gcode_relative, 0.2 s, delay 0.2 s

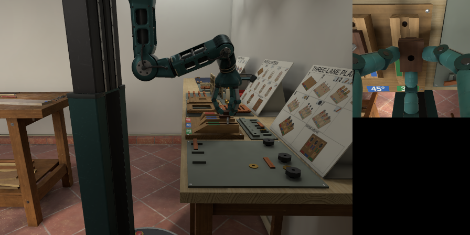R 350 100 98, 0 -1 -100, -34 -94 0, 30, tips 0 -24 152, 21 12 153, -18 10 152. Base. Camera 356 -823 321, -21 94 -26, 98 21 -1

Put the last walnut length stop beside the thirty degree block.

G91 G1 X0.1 Y0.0 Z-0.3 A0.0 B0.0 C0.0 S14.7
M100 (index) 1.1 0.5 0.2
